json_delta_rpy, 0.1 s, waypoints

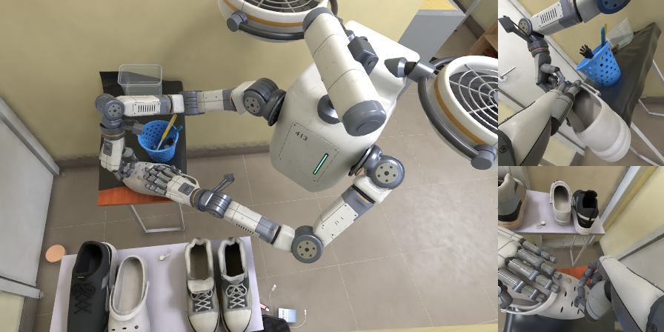R 362 -424 91, -28 21 -94, 96 15 -25, 0, tips 17 39 106, 19 53 106, 7 45 63, -10 43 56, -22 42 51. L 321 -295 34, 8 -41 -91, -5 91 -41, 32, tips 55 -104 74, 27 -144 94, 4 -158 96, -17 -145 97, -40 -124 85. Camera 587 52 931, -48 -20 -85, -57 81 13

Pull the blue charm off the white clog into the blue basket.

{"right": {"position": {"x": -7.1, "y": -5.1, "z": 10.1}, "rotation": {"roll": 0.3, "pitch": 0.2, "yaw": -0.3}, "thumb": {"thumb_x": 1.0, "thumb_y": 5.0, "thumb_z": -2.0}, "index": {"index_x": 0.9, "index_y": -3.0, "index_z": -2.1}, "middle": {"middle_x": 0.0, "middle_y": 0.0, "middle_z": 0.3}, "ring": {"ring_x": -0.2, "ring_y": 0.0, "ring_z": 0.4}, "little": {"little_x": 0.7, "little_y": 0.2, "little_z": 0.7}}, "left": {"position": {"x": 0.6, "y": 8.6, "z": -20.8}, "rotation": {"roll": 5.7, "pitch": 0.8, "yaw": 0.4}, "grip": 0.18, "thumb": {"thumb_x": -0.1, "thumb_y": -0.3, "thumb_z": 0.0}, "index": {"index_x": 0.0, "index_y": 1.5, "index_z": 3.9}, "middle": {"middle_x": -0.3, "middle_y": 30.2, "middle_z": 26.2}, "ring": {"ring_x": 0.8, "ring_y": 1.2, "ring_z": 2.2}, "little": {"little_x": -0.2, "little_y": -1.1, "little_z": -0.9}}}
